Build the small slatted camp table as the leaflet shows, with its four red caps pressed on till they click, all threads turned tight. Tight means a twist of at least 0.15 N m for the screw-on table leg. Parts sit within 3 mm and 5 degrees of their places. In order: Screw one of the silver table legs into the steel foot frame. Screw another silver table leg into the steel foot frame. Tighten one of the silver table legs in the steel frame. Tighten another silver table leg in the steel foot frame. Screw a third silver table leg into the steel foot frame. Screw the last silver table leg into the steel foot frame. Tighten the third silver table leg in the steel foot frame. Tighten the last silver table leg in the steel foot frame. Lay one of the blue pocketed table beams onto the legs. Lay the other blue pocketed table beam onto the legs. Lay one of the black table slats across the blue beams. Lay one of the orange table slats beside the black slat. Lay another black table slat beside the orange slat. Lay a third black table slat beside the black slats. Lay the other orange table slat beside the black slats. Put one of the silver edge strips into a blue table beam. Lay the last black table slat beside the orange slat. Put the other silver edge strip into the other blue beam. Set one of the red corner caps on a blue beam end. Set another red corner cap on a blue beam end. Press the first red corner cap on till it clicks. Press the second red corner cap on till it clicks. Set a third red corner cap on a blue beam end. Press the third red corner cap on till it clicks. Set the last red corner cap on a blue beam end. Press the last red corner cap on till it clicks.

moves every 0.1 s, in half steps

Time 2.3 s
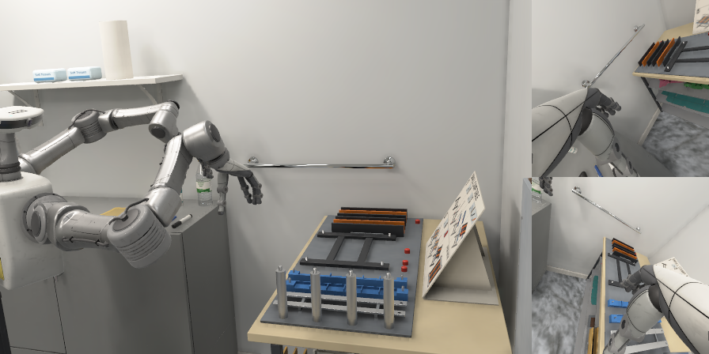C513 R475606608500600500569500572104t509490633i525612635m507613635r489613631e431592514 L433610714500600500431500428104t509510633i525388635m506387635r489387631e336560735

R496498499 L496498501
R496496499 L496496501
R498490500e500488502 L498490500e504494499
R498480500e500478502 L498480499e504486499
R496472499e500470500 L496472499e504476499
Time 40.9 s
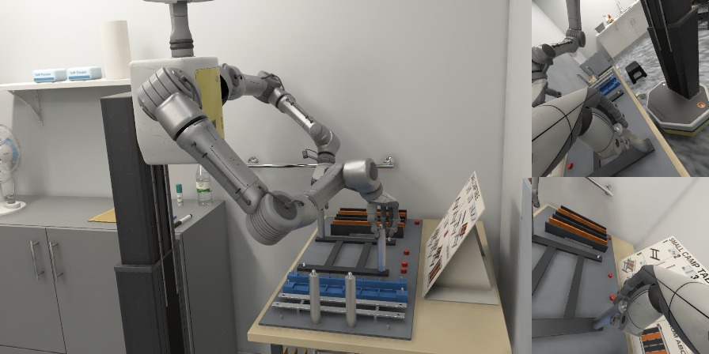C513 R578639627500600500573501569016t516532634i524564635m506565635r489561631e500597546 L540639706500600500529500596016t516467633i525437635m506433635r489439632e497537775

Rt499530488 Lt492474489
Rt499530488 Lt492474489
Rt499530488 Lt492474490
Rt499525491i497488495m500493497 Lt494480493i498512496m500508497
R498502500t499510498i499495499m500497499 L500504498t497492498i499505499m500503499
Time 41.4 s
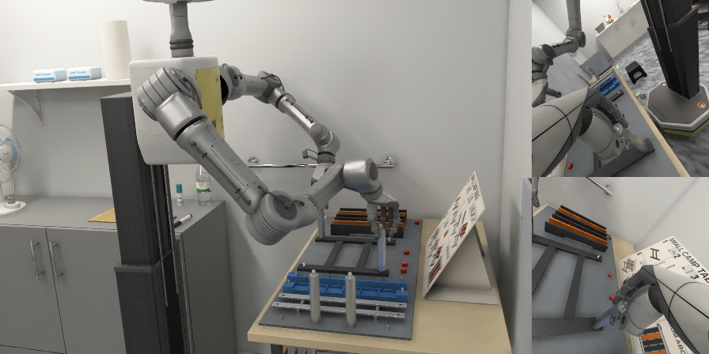C513 R578639627500600499573501569016t516532634i525564635m506566635r489561631e500597546 L540639706500600500529500596016t516467633i525437635m506433635r489439632e497537775

R498504500t500499500i501500500m500501500 L501506498t500501500i500499500m500499500
Ri501500500r500501500 L501506498r500499500
Ri500501500m500501500r500502500 Li500499500m500499500r500498500
Rt500500499m500501500 Lt500500499i500499500m500499500r500498500
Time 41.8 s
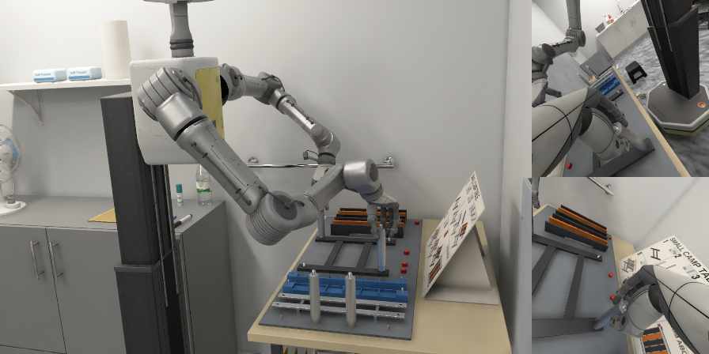C513 R579640627500600499573501569020t515530634i526565635m506567635r489562631e500597547 L541640706500600500529500596020t515469633i525434635m506432635r489438632e497538775

R496498501t500499500i500503500m500503500r500503500 Lt500502500i500498500m500497500r500497500
R487494507501500498500t499496500i500507500m500506500r500508500 L503496495t499506500i500492499m500494500r500492500
R475490514t499493500i500510500m500508500r500511500 L511494493t499508501i499489500m500493501r500489500
R465492519t499495500i499508500r500512500 L516494498t499505501r500488500
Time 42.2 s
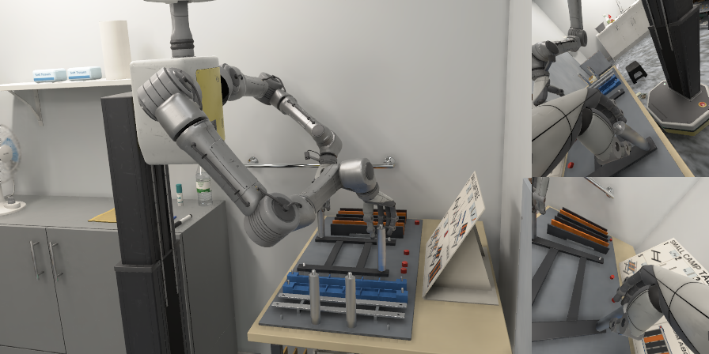C513 R576639629501600500573500569033t514524634i526573635m506574635r489572631e499598547 L543639706500600500529500596034t514475634i525425635m506425635r489428632e498539774

R463496517t500498500i499505500 L517496504t500501501i500496501
R471498499t500501500 L510498514m500499500
R483498480 L497498523i500501500
R504500464 L473498523
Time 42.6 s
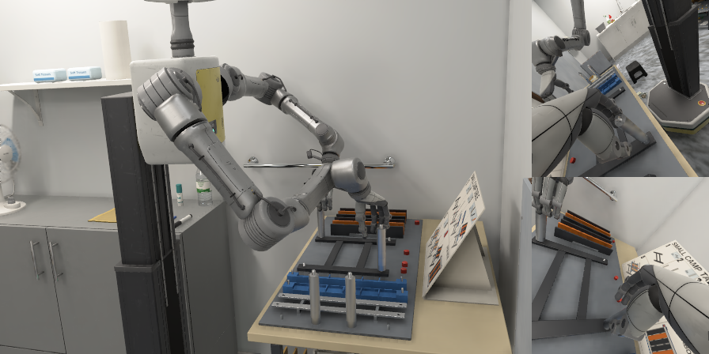C513 R571639629501600500572499569035t514524634i525576635m506576635r489583632e496600546 L544639709500600499529501596039t514475634i525417636m506424636r489422632e498539774

R526500455 L451498520i500505499
R539500449r499492499 L441498519i500508499
R540500453 L440500517
R520500491i499497500m499492499r500499500 L475500492i500501500m501507498
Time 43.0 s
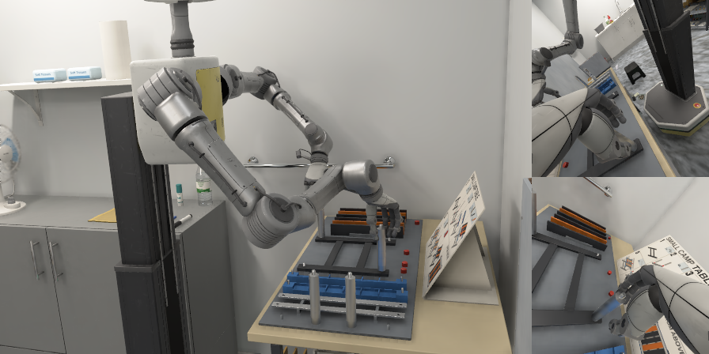C513 R578639622500600500572499569039t514524634i526583636m506577635r488576631e498597542 L534639712500600500529500596035t514475634i525425635m506423636r488418632e493533777

R497500532i498492500m500498500 L519500467i500499500m500502499r501507499
R470500553i499493499r500501500 L553498464r500505499
R454500548m500501500 L561498481m500499500r500501500
R459498516i500501500 L539498501
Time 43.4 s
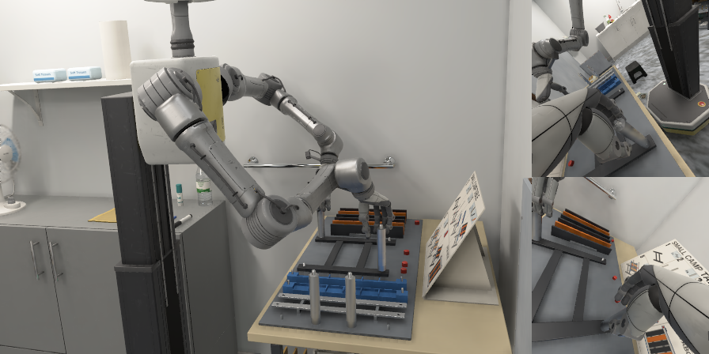C513 R572639631500600500573500569034t514524634i524574635m506576635r489577631e497600547 L544639707500600500529500596035t514475634i525424635m506424635r489424631e497539774

R476496485 L506496517
R504498464 L473496523
R526500455 L450498523e480472511
R539500449r500492499 L439500519i500508499e478468512
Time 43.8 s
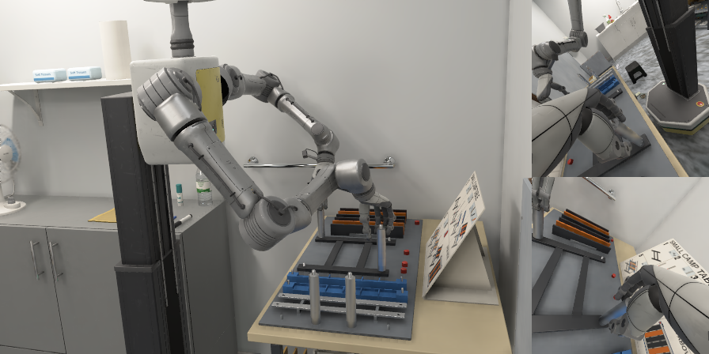C513 R574639625501600500572499569040t514524634i525577635m507584637r489579631e496599544 L539639711500600500528500596040t514475634i525422635m506416636r489423632e495536776

R540500453r500494499 L440500515m501506499
R522500490m499491498r500499500 L473500492i500501500m500507499
R498498533i499492499m500497500r500501500 L517500469i500499500m500502500r501506499
R470500553i499493499m501500500 L551498465r500504499
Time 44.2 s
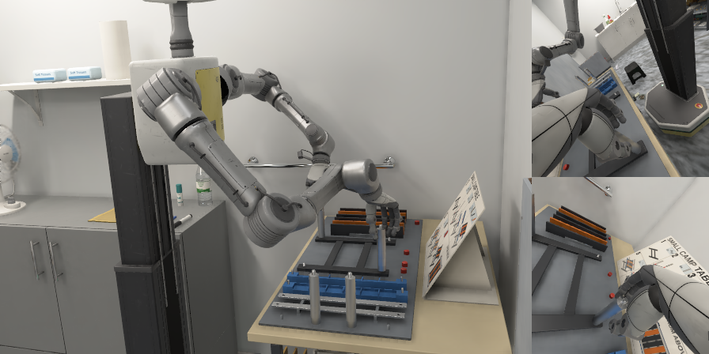C513 R577639626500600500573500569035t514524634i525577635m506575635r489577631e499598544 L538639708500600500529500596035t514475634i525424635m507424635r489423631e494535776

R454500546m500501500 L561498481m500499500r500501500
R459500516i501500500m500501500 L537498501
R476496487i501501500 L506498517r500499500
R504498464 L475496523
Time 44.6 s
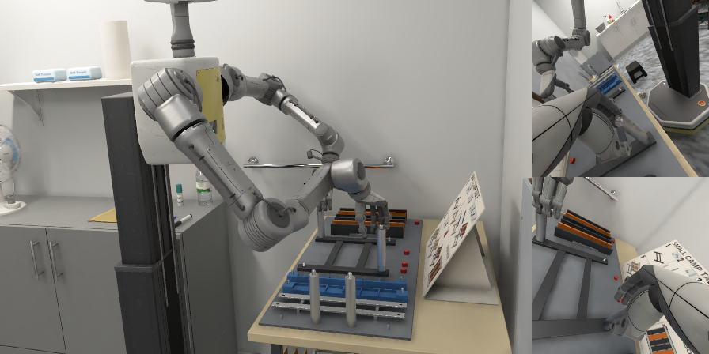C513 R571639630501600500573499569035t514524634i525576635m506576635r489581632e495601546 L545639708500600500529500596038t514475634i525420636m507423635r489423631e498539774

R526498455 L452498522i500504500
R539500449r499492499 L439500519i500507500
R542500453r500494499 L440500515m501506499
R522500490m499491498r500499500 L473500492i500501500m500507499
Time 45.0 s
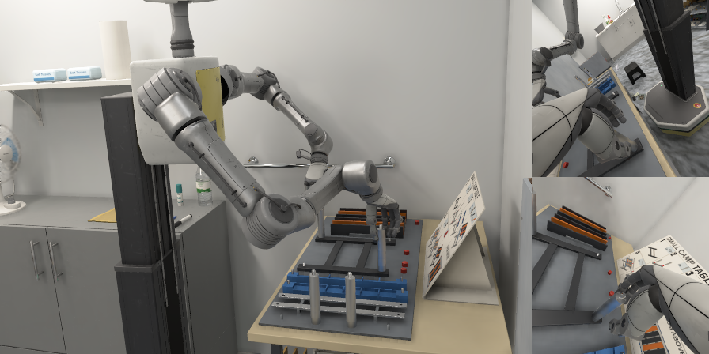C513 R577639622500600500572499569040t514524634i527583636m507578636r489576631e498598542 L535639712500600500528500596036t514475634i525424636m507422635r488418632e493533777

R497500532i497492499m500497499 L517500469m500502500r501506499
R470500553i498493499m500499500 L551498465i500499500r500505499e537534483
R454498548i499497500m500501501r500501500 L561498481m500499500r500501500
R459498518i500501500 L540498503
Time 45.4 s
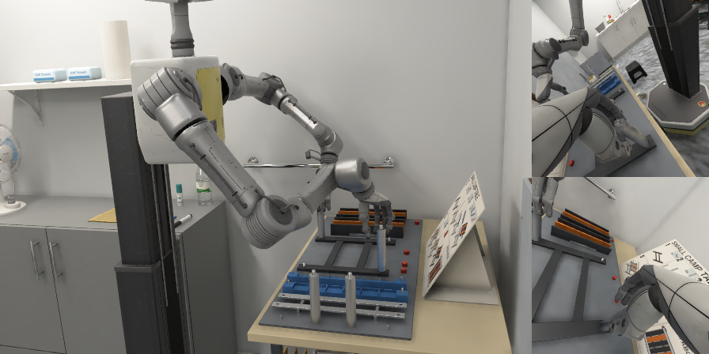C513 R572639631500600500573500569035t514524634i524575635m506576635r489577631e497600547 L544640707500600500529500596036t514475634i525424636m506424635r489424631e498538774

R476498487m500501500 L506498517
R503498462 L473496523r500499500
R526498455 L452498522i500505499
R539500449r499492499 L439498519i500508499
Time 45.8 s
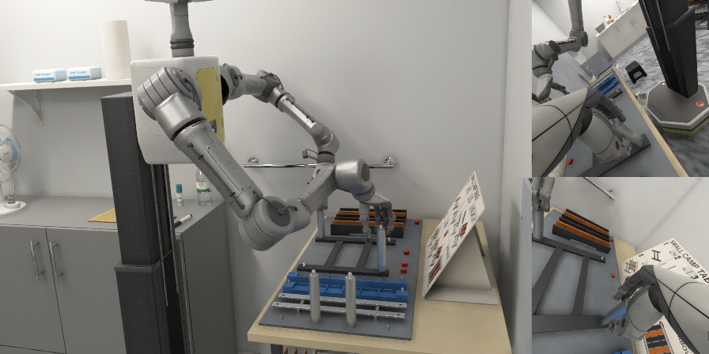C513 R574639625501600500572499569040t514524634i524577635m507584637r489579631e496599544 L539639711500600500528500596040t514475634i525423636m506416637r489423631e496536775

R542500453m499493499r500494499 L440500515m501507499
R522500490m499491498r500499500 L473500492i500501500m501508498
R496500534i499492499m500497499 L517500467i500499500m500502500r501507499
R470500555i500493499m500501500e502510533 L551498465
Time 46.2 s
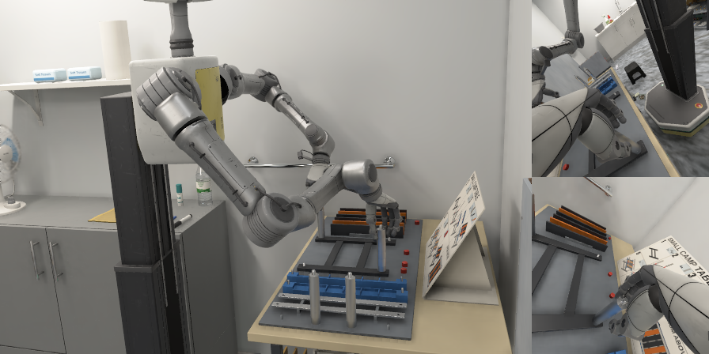C513 R577639627500600500573500569035t514524634i525577635m506575635r489577631e499598545 L538639708500600500529500596035t514475634i525424635m507424635r489423631e494535776

R454498546 L561498481m500499500r500501500
R461498516i500500501 L540498503m500499500
R476498485 L508496517r500499500
R502498465i500502500 L475496523
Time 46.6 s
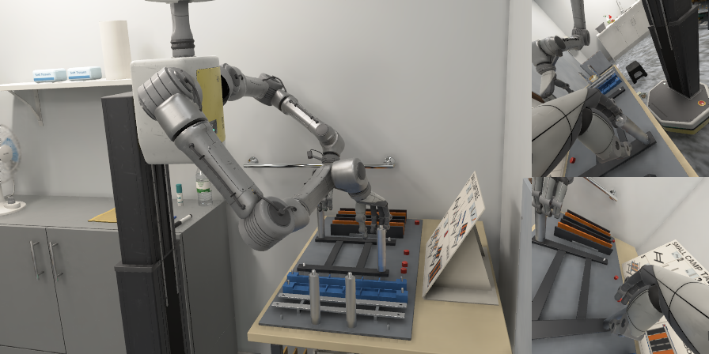C513 R571639629501600500572499569036t514524634i525576636m506577635r489583632e496600546 L544639709500600500529500596039t514475634i525418636m507423635r489423631e498539774

R524498455 L450498523
R540500451m500499500r500492499 L437500520i500508499
R542500453m499493499r500494499 L438500515m501506499
R522500490i499497500m499491498r500499500 L473500492i500501500m500508498
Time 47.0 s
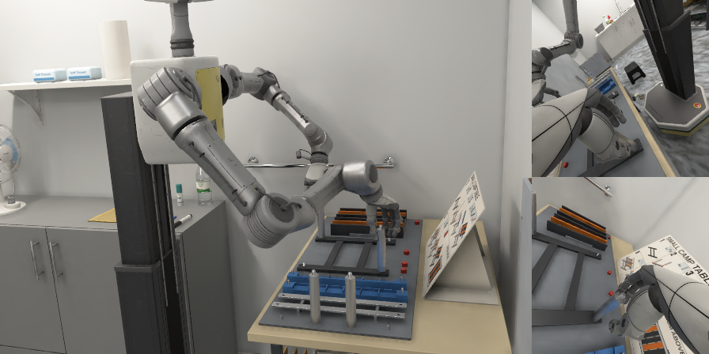C513 R578639622500600500572499569040t514524634i527583636m507578636r489576631e498597541 L535639712500600500528500596036t514475634i525425635m507422636r488418632e492534777

R498500533i498492499m500497499r500501500 L517500467i500499500m500502499r501506499
R470500555i499493499m499500500 L551500465r500505500e539534482
R454500546i500497500m500501501 L561498481r500501500e540532480
R459498516i500500501 L540496503
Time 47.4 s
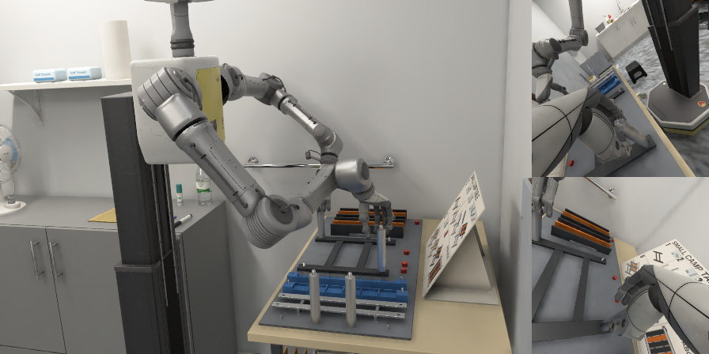C513 R572639631500600500573500569035t514524634i525575635m506576635r489577631e497599547 L544640707500600500529500596035t514475634i525424635m507424635r489424631e498539774

R476498485i500501500 L506496517r500499500
R502498465i500501500 L473496523
R524498455i500501500 L452498522
R540500451r499492499 L439500519i500508499
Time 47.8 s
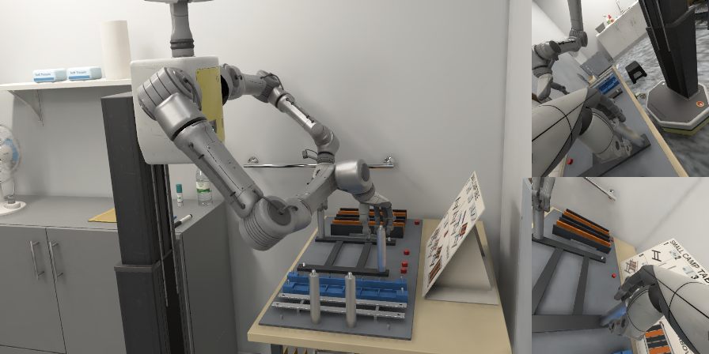C513 R574639625501600500572499569040t514524634i525576635m508584637r489579631e496599543 L539639711500600500528500596040t514475634i525422635m506417636r489423631e496536775

R542500453m499493498r499493499 L440500515
R522500488m499491497r500499500 L473500492i500501500m500507499
R497500532i498492499m500498499 L519500469i500499500m500502500r501506499
R470500555i499493499 L551498465m500500501r500504499
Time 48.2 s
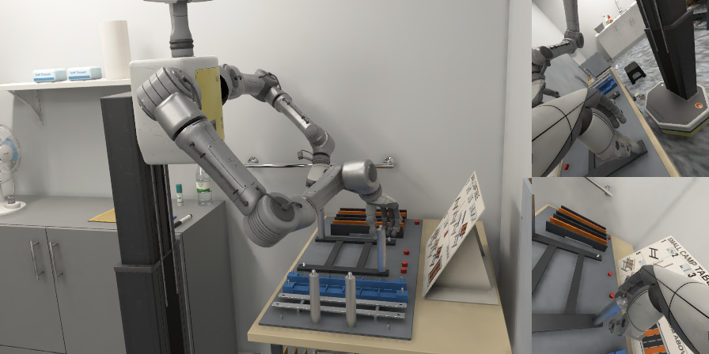C513 R577639626500600500573500569035t514524634i525577636m506575635r489577631e499597544 L538640708500600500529500596035t514475634i525424635m507424635r489423631e494536776

R454498548 L559498481m500499500r500501500
R459498516i501500500m500501500 L540498503m500499500r500499500
R476498485i500501500 L508496517
R504498464 L475498523
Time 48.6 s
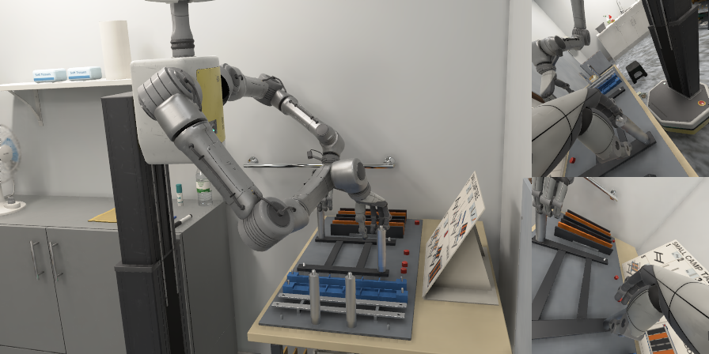C513 R571639629501600500572499569035t514524634i525576635m507576635r489583632e495601546 L544639709500600500529500596039t514475634i525418636m507423635r489423631e498540774

R526498455i500501500 L450498523
R539500449r499492499 L439498519i500508499
R542502453m499493499r500494499 L440500515m501507499
R526500488m499491499r500499500 L485500487i500501500m500508498
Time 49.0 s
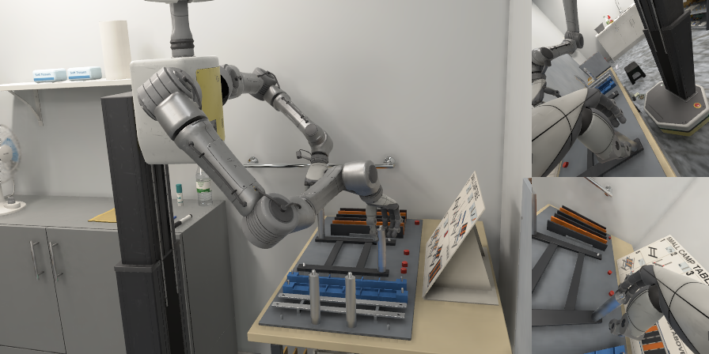C513 R578639621500600500572500569039t514524634i526583636m507577635r489576631e498597542 L534640712500600500529500596035t514475634i525425635m507423635r488418632e492534777

R505500528i498492499m500497500 L534500461i500499501m500502500r501507499e535532483
R494498536i499493499m500501500r500501500 L542498461e535532483
Rr500501500 L518498481i500499500m500499500r500501500
Ri500501500m500501500 L499498496m500499500
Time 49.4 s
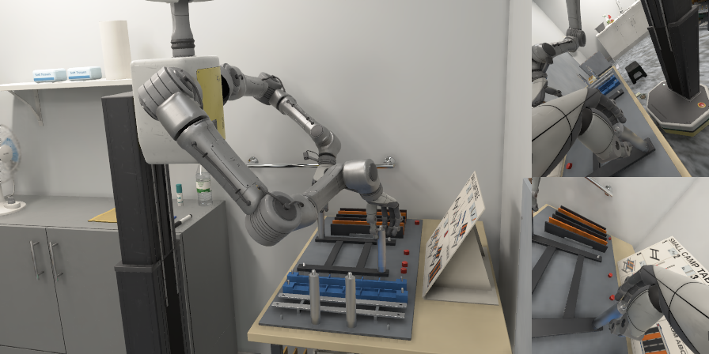C513 R578639627500600500573500569035t514524634i525575635m507577635r489577631e499597546 L541640706500600500529500596035t514475634i525424636m506424635r489424631e497538775

hold
hold
hold
hold
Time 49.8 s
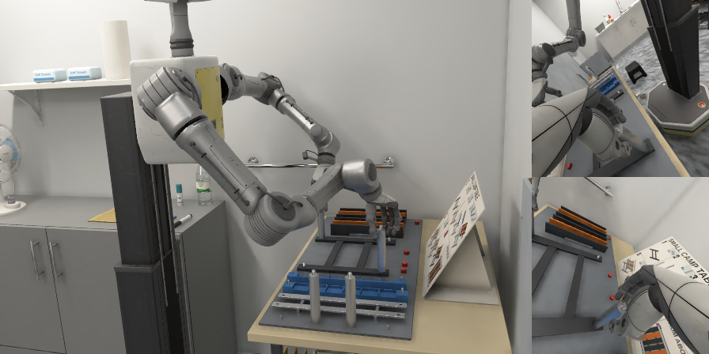C513 R578639627500600500573500569036t514524634i525577635m507577635r489577631e499597546 L541640706500600500529500596036t514475634i525423635m506423635r489423631e497538775

hold
hold
R498500500 L498498499
hold
hold
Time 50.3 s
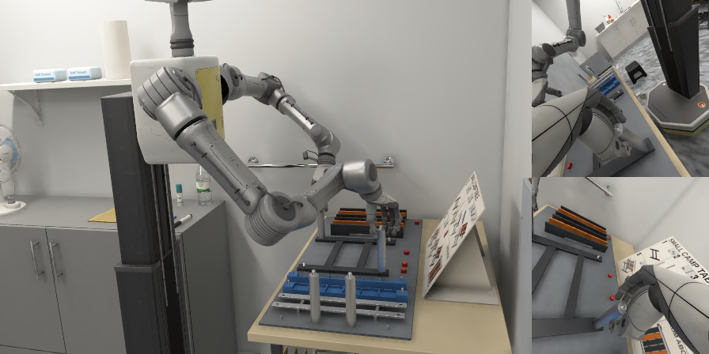C513 R578639627500600500573500569036t514524634i525577635m507577635r489577631e499597546 L541640706500600500529500596036t514475634i525423635m506423635r489423631e497538775

hold
L516498500
L530498503
L522498513
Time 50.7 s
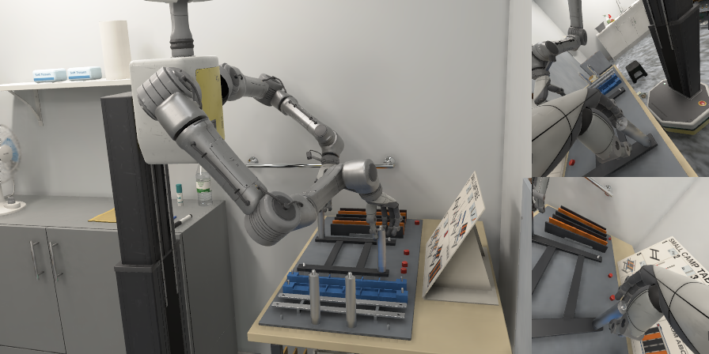C513 R578639627500600500573500569036t514524634i525577635m507577635r489577631e500597546 L545640707500600500529500596036t514475634i525423635m506423635r489423631e498540774

R494498501 L501498522
R471498517 L473498525501500498500
R449500529 L448498523i500506500
R454500515 L435498522i500509499
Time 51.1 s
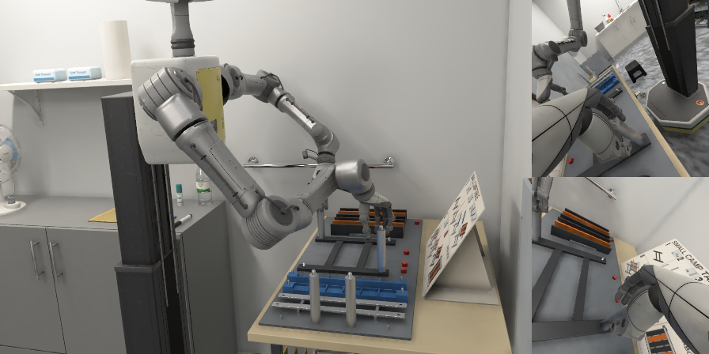C513 R572640630500600500573500569036t514524634i525577635m507577635r489577631e497600547 L539639711501600500528500596040t514475634i525422636m506416637r489423631e495536775

R476500487 L440500515i499507499m501506499
R506500466 L479502491i500501500m500508498
R528500456r500494499 L523500468i500499500m500502499r501507499
R545500448r499491499 L555498464i500498500r500506499
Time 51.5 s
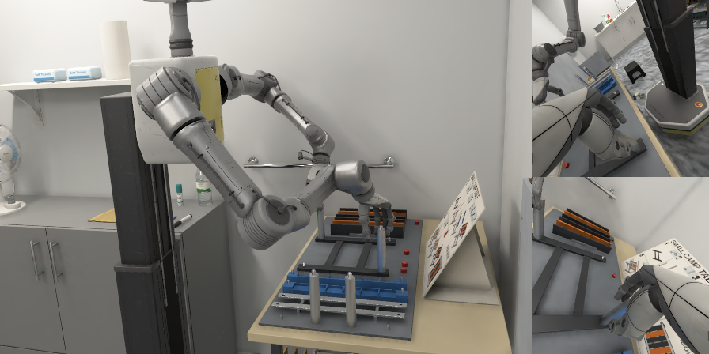C513 R573639627501600500572499569038t514524634i525577635m508581636r489581632e496599544 L536640710501600500529500596035t514475634i525425635m506424635r489422631e494536776

R544502452m499495499r500493499 L562498477m500499500r500503500
R521500493m499493499r500499500 L537498501r500499500
R492498535i499494500m500498500r500501500 L505496519
R462494557i499495500m500501500r500502500 L469496526
